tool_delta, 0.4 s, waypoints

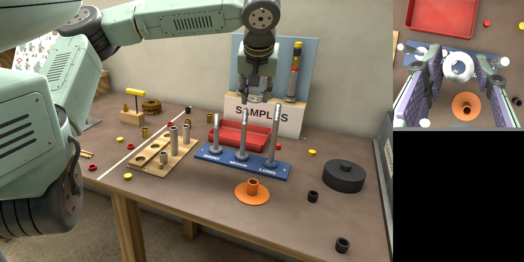R 150 251 674, 12 87 48, 96 1 -27, 38. Base. Camera 1236, 0 47 88, 100 1 0

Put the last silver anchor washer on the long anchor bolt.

R515560489489501516491 B500500500
